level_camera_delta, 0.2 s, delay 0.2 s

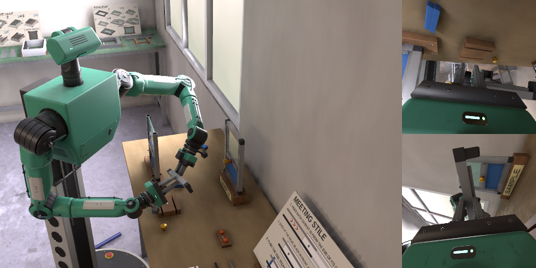R -121 1092 1506, 81 -31 49, 37 93 -4, 19. L -119 1137 1594, -46 78 -43, 45 -22 -86, 20. Base. Camera 1253, 0 50 87, 100 1 0

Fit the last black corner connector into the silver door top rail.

R500500500500500500481 L523454518500500500500 B500500500
